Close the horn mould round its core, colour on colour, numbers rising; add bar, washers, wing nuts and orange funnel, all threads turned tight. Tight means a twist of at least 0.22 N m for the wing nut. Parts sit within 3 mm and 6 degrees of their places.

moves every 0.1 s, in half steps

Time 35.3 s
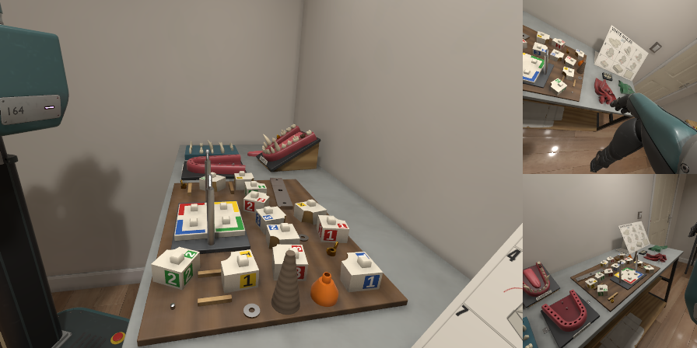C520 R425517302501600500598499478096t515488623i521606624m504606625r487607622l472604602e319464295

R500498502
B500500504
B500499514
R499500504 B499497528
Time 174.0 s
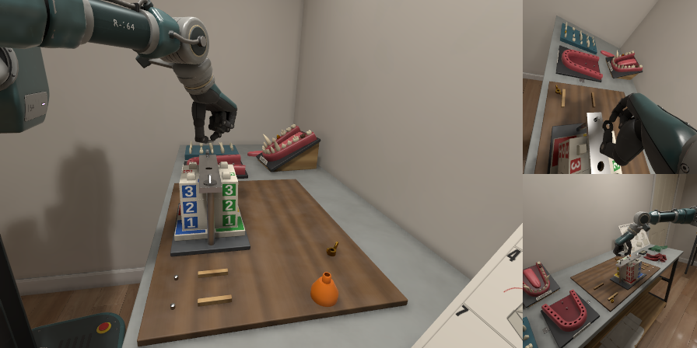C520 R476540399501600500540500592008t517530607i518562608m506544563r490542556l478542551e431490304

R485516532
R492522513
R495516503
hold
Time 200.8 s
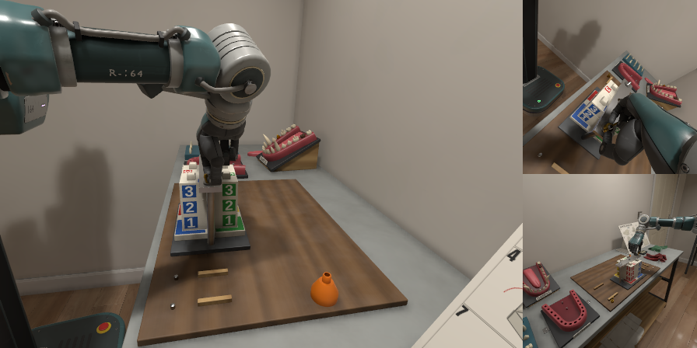C520 R483549362500600500467500594008t517528607i519558608m506543573r490540566l479539560e426501299

Rt500501499i500499499
Rt500505498i500496497m500500501r500500499l500500499
Rt501511496i501491494m500500498r500500497l500500497
R498504500498502502500t502516493i503486491m500500497l501500497
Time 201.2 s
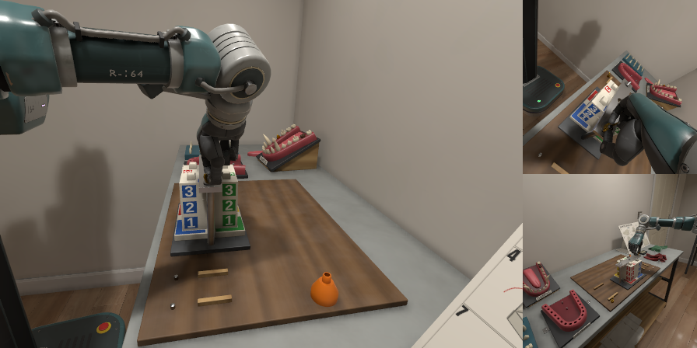C520 R484549362500600500467500594005t518531606i518557608m506544572r490540564l479539558e426501299

R496504499498512502500t501515493i503485491m500500497r500500497
R496504499500526500500i503484490m500500497r500500497l501501497
R496506499500550500500t502514492m500500497
R496506499498572500500m500500497r500500497l500500498
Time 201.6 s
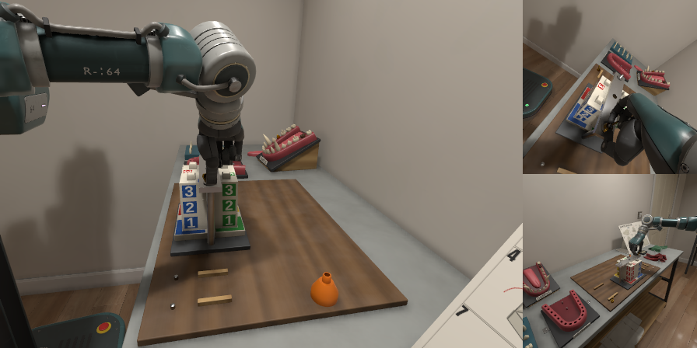C520 R484549362500600500494500600004t517532607i520558608m506544568r490540561l479540555e422501296

R496506497498588500500m500500497r500500497l500500498
R496506497500596500500
R496506499502594500500m500500497r500501497l500501498
R494506499502590500500
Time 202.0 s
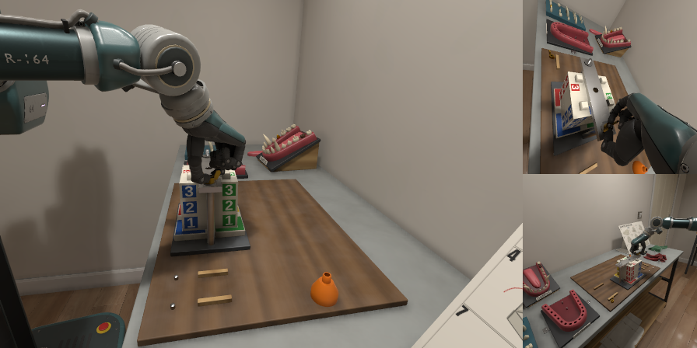C520 R484548361500600500558500581003t517532607i520558608m506544564r490541558l479540553e410502289

R494506499500582500500
R494506501500576500500m500501499r499501499l500501499
R496506501500570500500
R496506501500566500500
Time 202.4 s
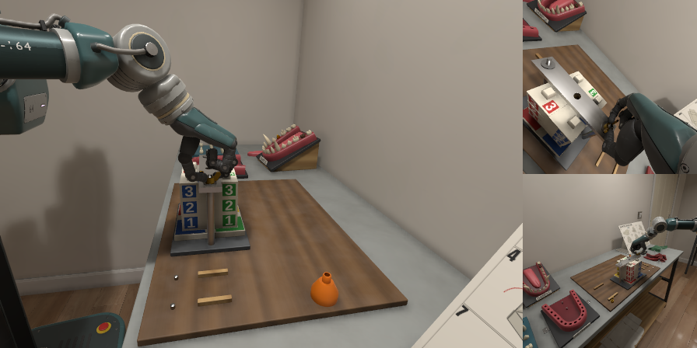C520 R484548361501600501592499539004t515533606i520558608m506545563r490542556l478541551e407502288

R496506501500562500500t505515491i503481489r500502499l500501499
R496506501500562502500
R496506499500562502500
R496506497500564500500
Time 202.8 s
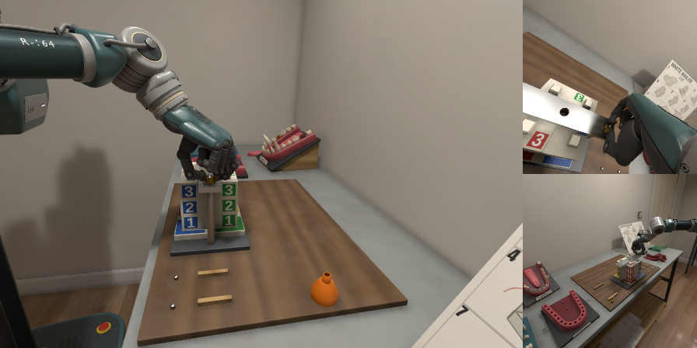C520 R483548361501600501600499496003t513533607i518558609m506545563r490543556l478542551e413502290

R496506499498564500500
R494506499498564502500t508516490
R494506499500562502500
R494506499500558500500
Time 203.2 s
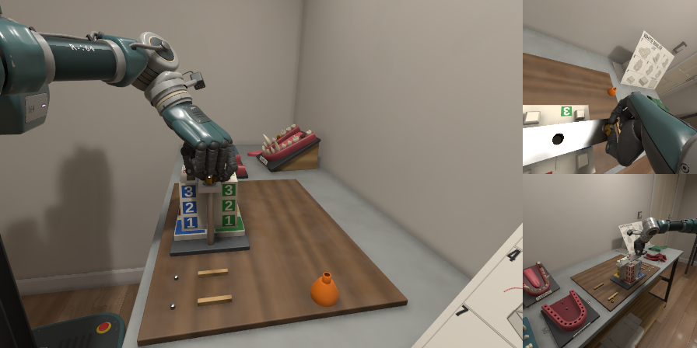C520 R483548361501600501588500453003t509534606i518558609m506545563r490543556l478542551e423503296

R492506497500546500500
R492506497498534502500t513516490
R494506499498520502500
R494506499500510502500
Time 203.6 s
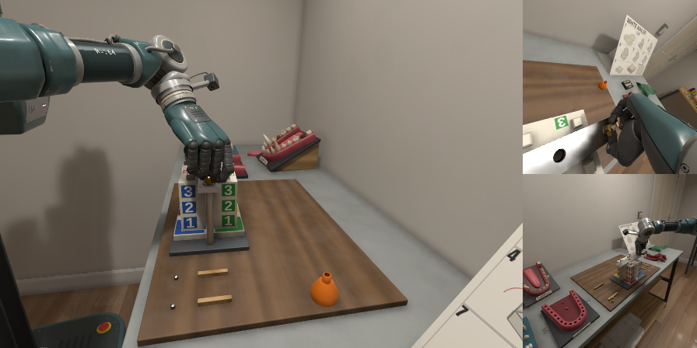C520 R483548361502600501578499437003t509534606i518558609m506545563r490543556l478542551e429503301

hold
Rt515516490
Rt511516491i504483490
Rt507507497i502492497
Rt500499500i500499500
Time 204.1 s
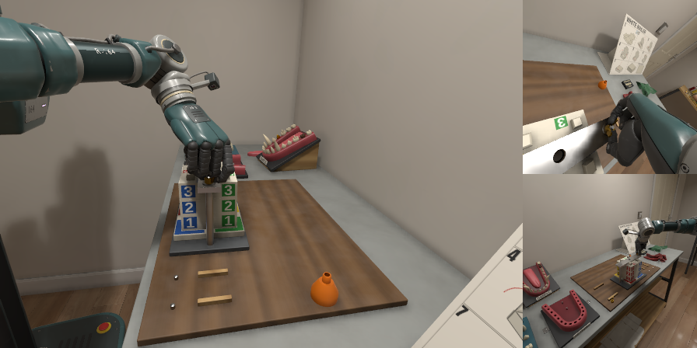C520 R483548361501600501578500437002t509534606i519558609m506545563r490543556l478542551e429503301

Ri500501500
Rt499498500i499502500
Rt500497500i499503500
Rt501495502i499505501
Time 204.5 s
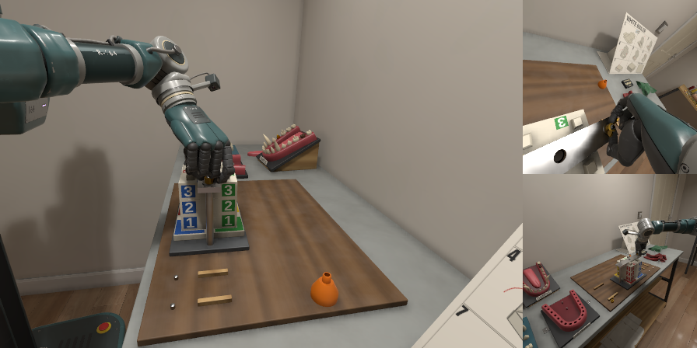C520 R483549361501600501577500436005t507532606i519558608m506545563r490543556l478542551e429503301

Rt505490501i498513500m500499505r500498504l500498503
Rt508489501i497514501m500498507l500499503
Rt510491500i497513501m500498508r500498507l501498506
Rt507498499m500500506r500500504l501499502
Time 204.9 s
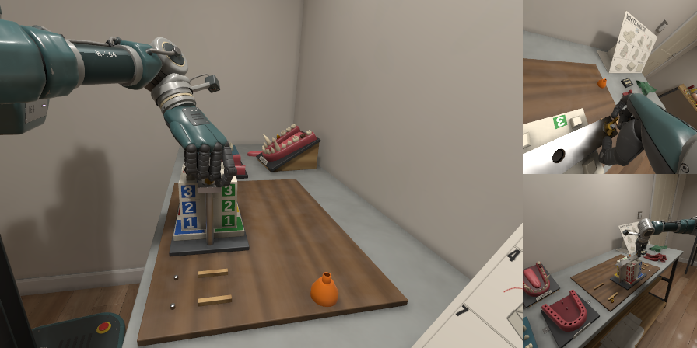C520 R483550360501600501577500436023t516519607i516573608m506542571r490541562l478540555e429504301

Rt502504499i500498499m500501504r500500504l501498503
Rt500506500i501495500r500500502l501499503
R498498502t499504500m500500502r500500502
Rt500503500i500498500m500500501r500500502
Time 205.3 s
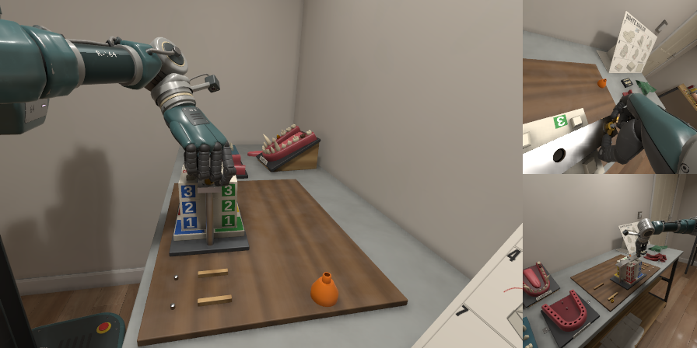C520 R483549361501600501577500436018t517523607i517569608m506543574r490541565l479539559e429504301

Rt500503499l500500501
R498486502t500501499i500497499r500499501
R497470504500498500500t500506497i501492497m500500497r500500498l500501499
R494462513500488498500t501511496i502488495r500500497l501500497
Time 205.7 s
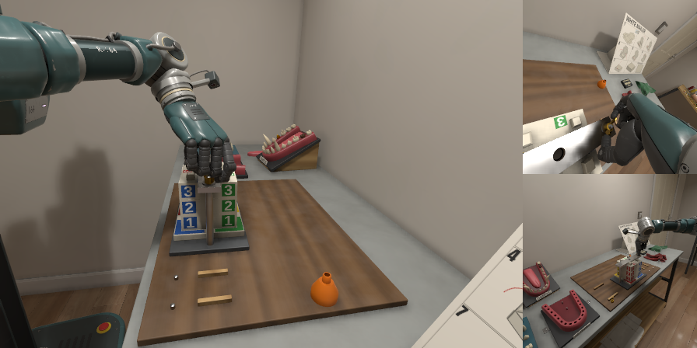C520 R483547361501600501578500437019t517523608i517569609m506543573r490541565l479539558e429503301

R486458528500476498500t500510496i502489495m500500497l501500497
R475472543500464500500t500501499i499504501m500500499r500499500l501500500
R473492559500452500500m500500502r500500502l500500503
R471504568500444500500t500495502
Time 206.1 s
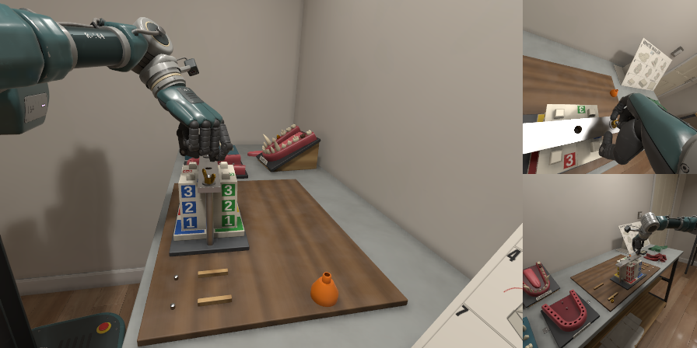C520 R478542371501600501593499463014t517526606i517567607m506543572r490540565l479539559e430502301

R469504572500442502500m500500503r500500502
R467502572500440500500
R467500572500440500500
R465502570502440500500e506496503
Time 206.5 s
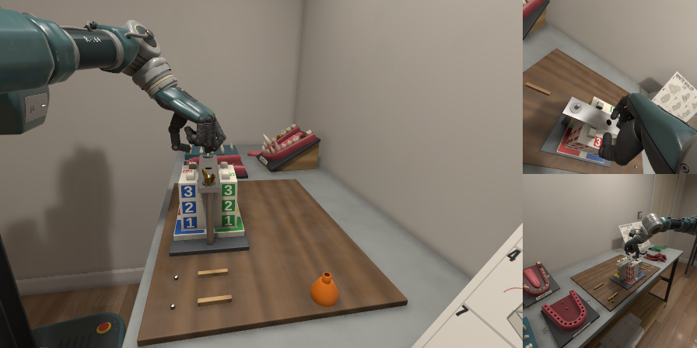C520 R471543387500600500600500508015t517525607i517568607m506543574r490540566l479539560e432503303

R467502570502440500500
R467500570502440500500
R467502572500440502500
R467502572500440500500
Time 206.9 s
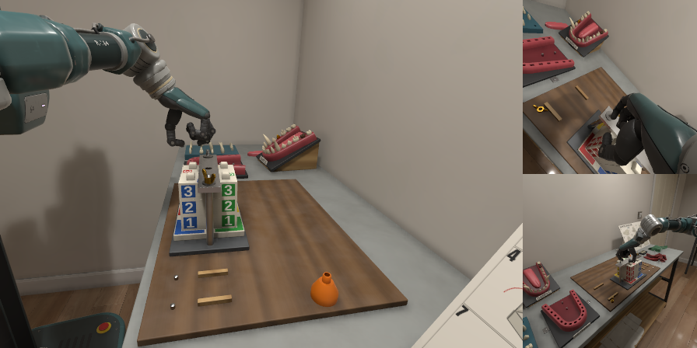C520 R465543402500600500586500551015t517525607i517568607m506543574r490540566l479539560e435503306

R469502572502440500500
R467502570502440500500
R467502570500440500500e529498533
R467506570500442500500
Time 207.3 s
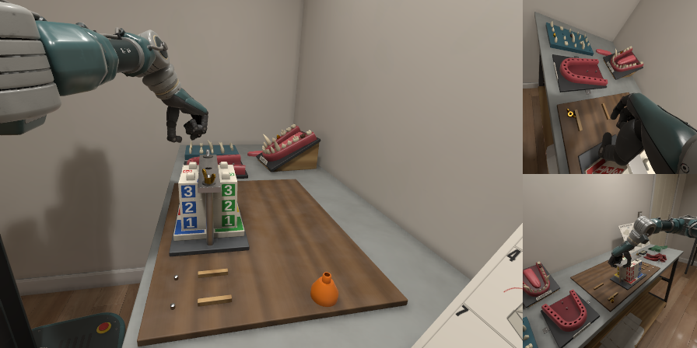C520 R459544415500600500559500580015t517525607i517568607m506543574r490540566l479539560e442503314

R469514572502442500500
R470534566502444500500
R473554559500450500500
R477578545500460500500
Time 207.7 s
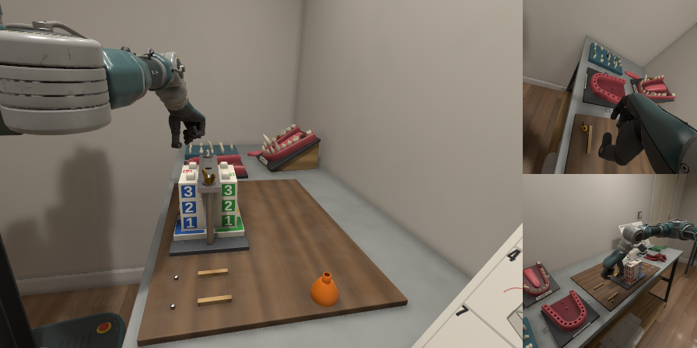C520 R453551430499600500522500598015t517525607i517568607m506543574r490540566l479539560e449507324

R483596532500472500500
R489596519502484500500e502542514
R495586509e497534506
R495564503500498498500
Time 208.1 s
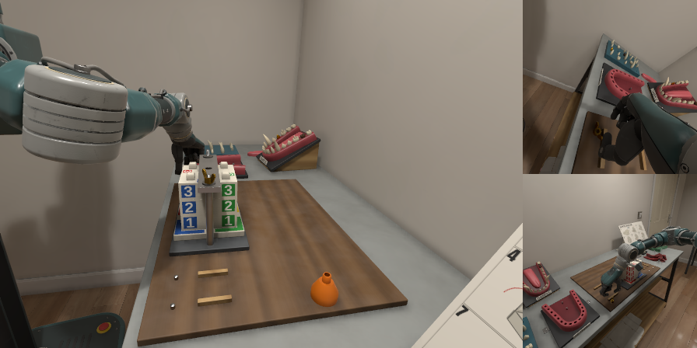C520 R451573434499600500508500600015t517525607i517568607m506543574r490540566l479539560e450516329

R496542501
R498520500
hold
hold
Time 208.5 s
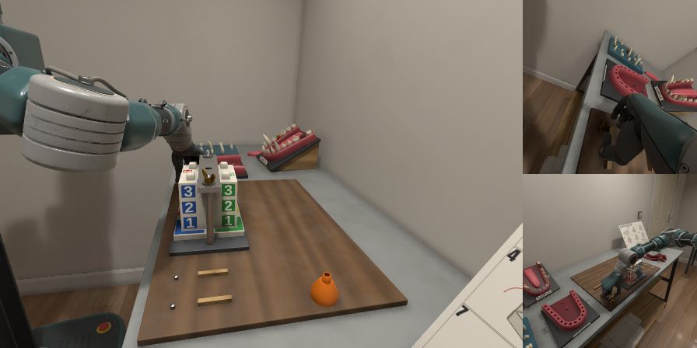C520 R451577434500600500507500600015t517525607i517568607m506543574r490540566l479539560e450519329

hold
hold
R498516502t500504500i500496500
R498530502t500505500i500495500
R498534502
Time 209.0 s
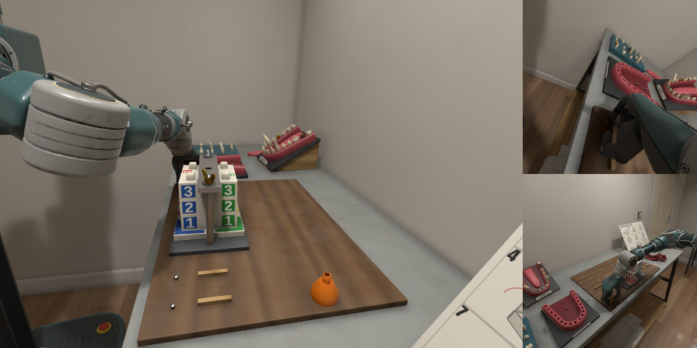C520 R451581434500600500508500600010t517529607i518565608m506543574r490540566l479539560e449521330

R498528502i500495500
R498516502t500502500i500495500
Rt500497500i501495500
Ri501495500
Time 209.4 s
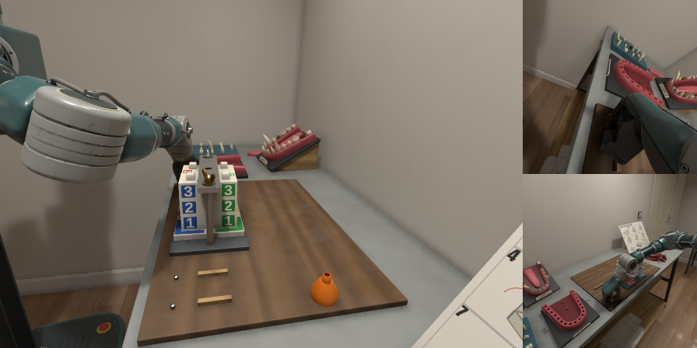C520 R451584434500600500508500600007t517529607i518560608m506543574r490540566l479539560e449522330

Ri501495500
Ri500495500
R496500499i500495500
R496498499t500501500i500499500
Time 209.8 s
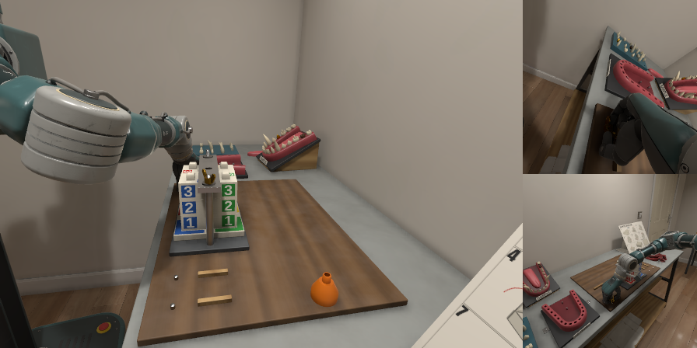C520 R451584434500600500508500600007t517527607i519555609m506543574r490540566l479539560e449522330

R498488500t500504499i500498498m500500499r500500499l500500499
R498472502t500507497i501495496m500500497r500500497l500500497
R500446500500498498500l501500497
R503424496500492500500t500501499i500497498m500500497r500500497
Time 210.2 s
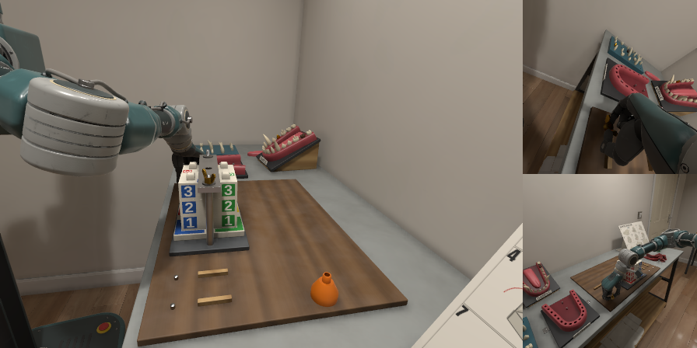C520 R451576434500600500506500600004t517531606i518557608m506543571r490540563l479539557e449520329

R508416485500476500500i501496498m500500497r500500497l501501497
R516420476500460500500m500500497
R525436465498448500500t500501499i501495498m500500497r500500497l500500498
R530452460498438502500t501503498i501495497m500500497r500500497l500500498
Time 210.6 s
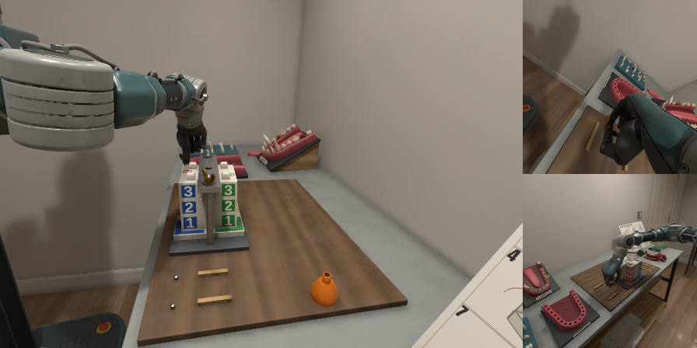C520 R456560428501600499475501597005t517530606i519556608m506543568r490540560l479539554e449512326

R531458458500432502500i501494497m500500497
R531458458502430502500t500504498m500500497r500501498l500501498e510490516
R531458458500430500500t500505498i502492496e514486524
R531460458500432500500m500501498r499501499l500501499e516486529
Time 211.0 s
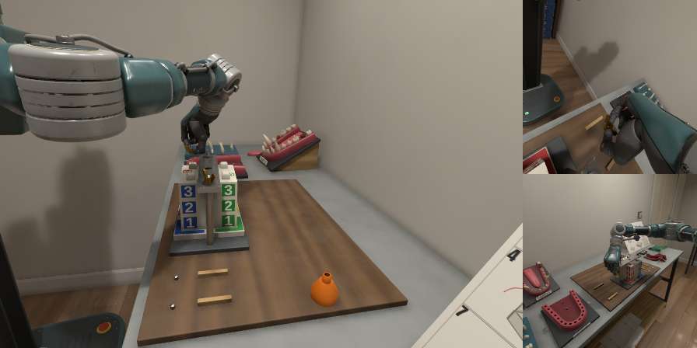C520 R463551418501600500430500572004t518532607i520557609m506543564r491541558l479540552e451509329

R531460456498432500500t500504497i501491495r499501499l500501499
R533460456498432500500m500501499
R531462458498434500500m500501499r500501499l500501499
R528466462498440500500
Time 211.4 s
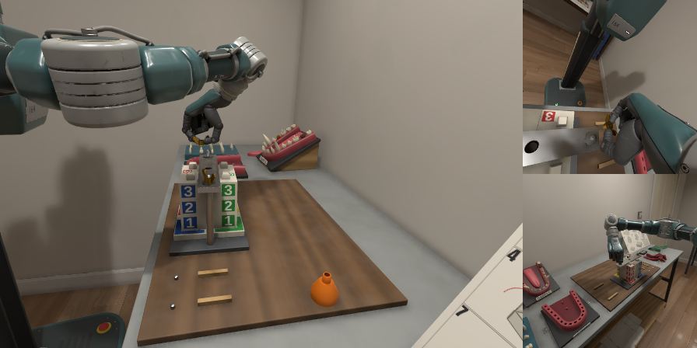C520 R470543409500600501405500530004t518532607i518557609m506545563r490542556l478542551e454506336

R521478469496450499500e512474528
R516492476496462499500e509468520
R508510487496478499500t500502497i502493495r500501499
R503522494498490500500t499500498i501495496
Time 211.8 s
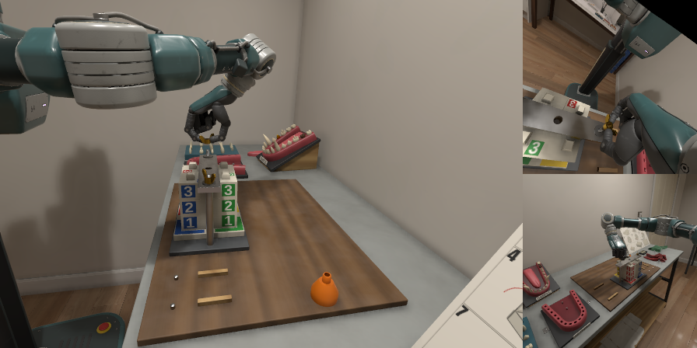C520 R473542404500600500400500507004t518532607i518557609m506545563r490542556l478542551e456502340

R500518498t499499499i501495497m500500501r500501500l500500501
Rm500499502r500500501
R496500501r500500502l501499501
Rl501499501
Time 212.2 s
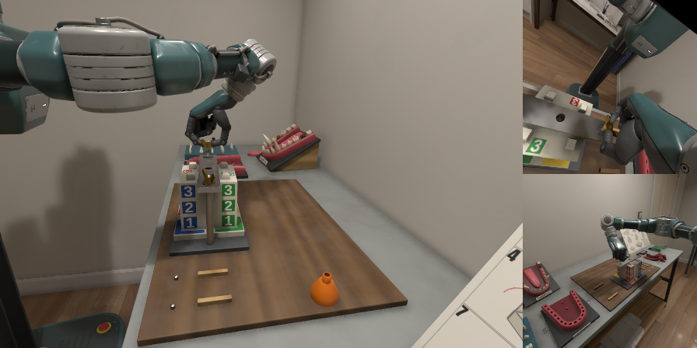C520 R474544404500600500400500506005t517530606i519556608m506544564r490543557l478541552e456503340

hold
hold
R497506504
R495512505
R495512503
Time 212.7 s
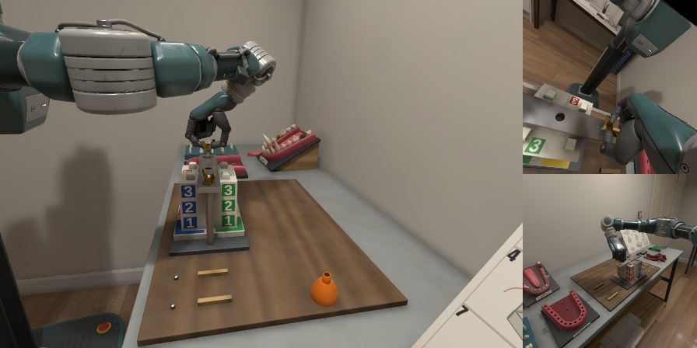C520 R474546404500600500400500506005t517530606i519556608m506544564r490543558l479541552e456504340

R496508501
R498506502e501478496
R498504500t500502499
hold
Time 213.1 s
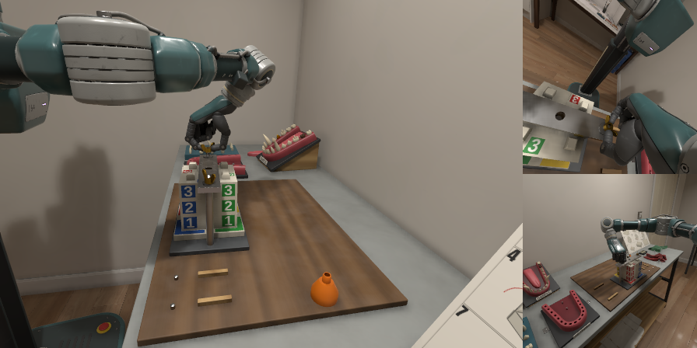C520 R473547405500600500400500506005t517530606i519556608m506544564r490543558l479541552e456501340

Ri501495497r500500499
R498500502t500501499i501496498
R498506502
R498510502r499500500
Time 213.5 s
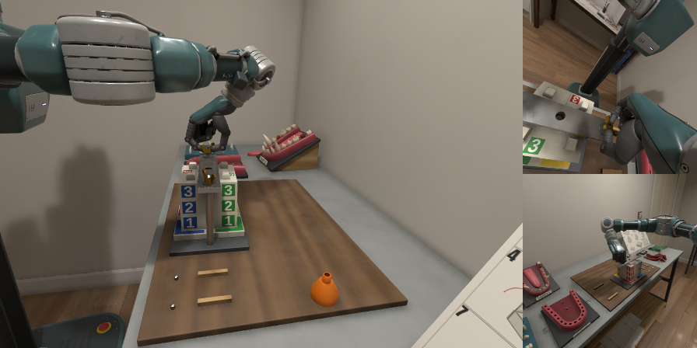C520 R473548404500600500400500506005t517530606i519556608m506544564r490543557l479541552e456501340

R498508502
R498502502500506498500
R500502502500530498500
R500502500500558500500t501502499i501495497
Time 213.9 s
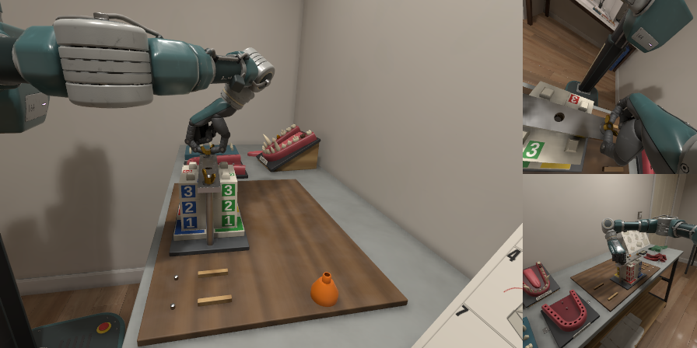C520 R474549405501600500401501515005t517530606i519556608m506544564r489542557l478541552e455502338

R502500500500580500500t501503499i501494497m500501499r500500499l500501499e475502440
R502500500500596498500t501504499i501493497
R500500498500604498500t501504498i501492496r500501499
R500500498502598500500m500500499e453496422
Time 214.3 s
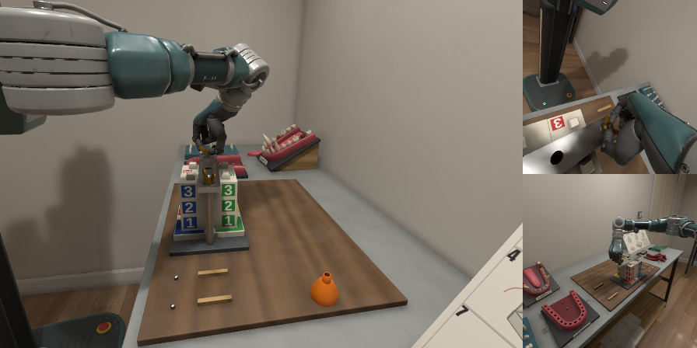C520 R475548404501600499433501574004t517532607i519557608m506545564r490543557l478542551e448503323

R498500500502562500500
hold
R496502501500504500500r500500499
hold
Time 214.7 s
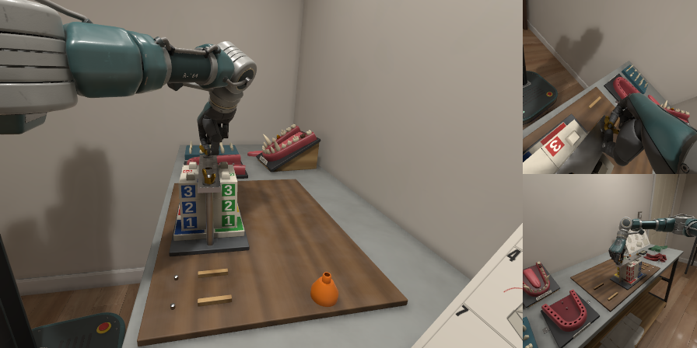C520 R475548404500600500455500589004t517532607i519557608m506545563r490543556l478542551e444502317

Ri501493496
Rt500501499i500498499r500500501
Rt500499500i500501500
Rt500498500i500501500
Rt500498500i500502500
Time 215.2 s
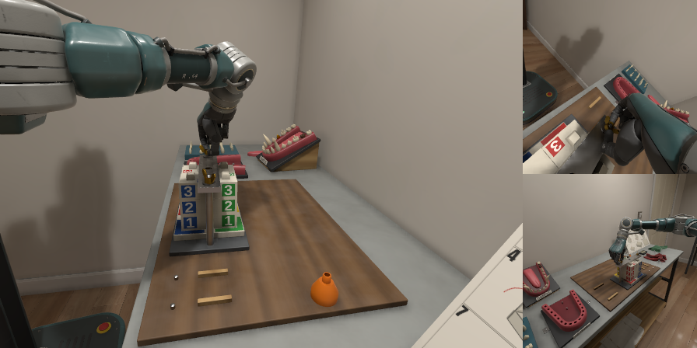C520 R475549404500600500455500590006t516531607i518558608m506545563r490543557l478542551e444502317

Rt501497500i500503500
Rt500494501i499507500m500499502r500499501l500499501
R498498502t500489500i499512499m500499505r500500503l500500503
Rt499486503i498516500m500498507r500498506l500499504
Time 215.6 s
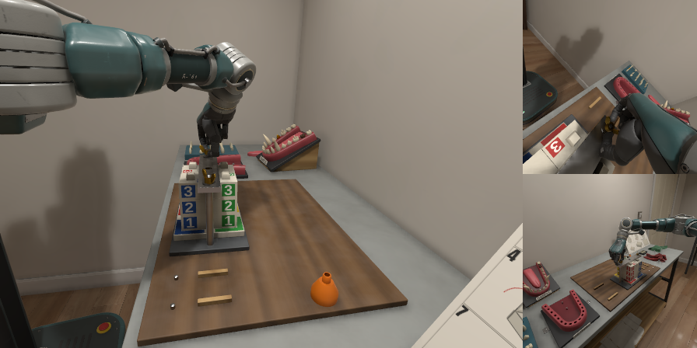C520 R475549404500600500455500589016t516524607i518566608m506544565r490542558l478541553e444502317

Rt497485509i497517506m500499507r500499504
Rt498486514i498517514m500500506r500500503l501497504
Rt501485513i499513515r500500502l501498503
Rt499485509r500500502l501499503
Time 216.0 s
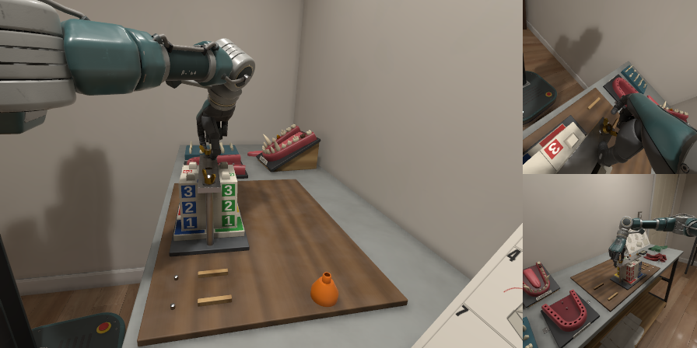C520 R474547405501600501455500589039t515512620i515589622m506543573r490542563l478539557e444501317

Rt501483505i500505504m500500501r500500502
Rt500485501r500500502
Rt501487499r500499501l500500501
R501518494t503491498r500499501
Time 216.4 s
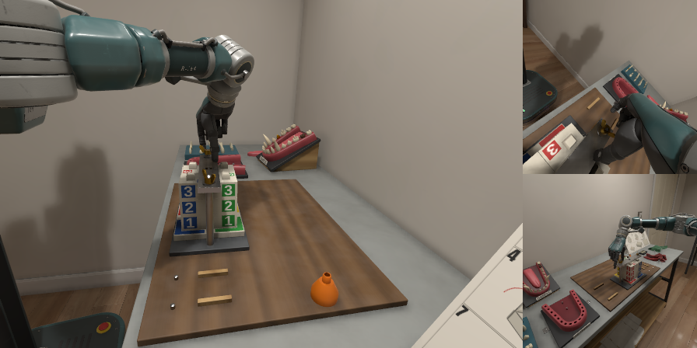C520 R474546405502600499455502589054t515499625i515594625m506543574r490541565l479539559e445501318

R499506496t502494498
R498492498
R496478499t501499500
R496470499t499503501
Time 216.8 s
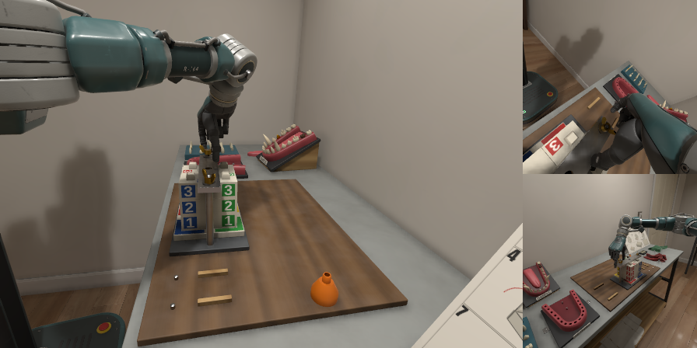C520 R475545404500600500455501590060t517493623i515594625m506543574r490540566l478539560e444501317

R502480488t498506501
R514494476t499506501
R527500470
R530500474t500502500
